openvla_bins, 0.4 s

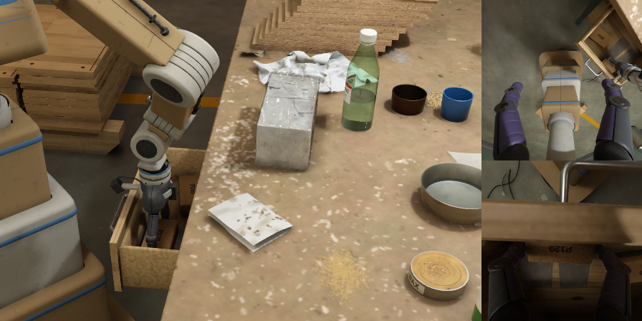R -165 154 1416, -1 82 57, 11 -56 82, 104, tips 0 -62 147, 0 58 147. L -287 -296 1429, -2 82 57, 63 46 -63, 126, tips 0 75 146, 0 -74 147. Camera 962, 2 -82 -57

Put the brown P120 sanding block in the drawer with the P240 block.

128 128 128 128 128 128 234 128 102 127 128 166 130 128 128 128 128 128 128 255 128 128 128 128 128 128
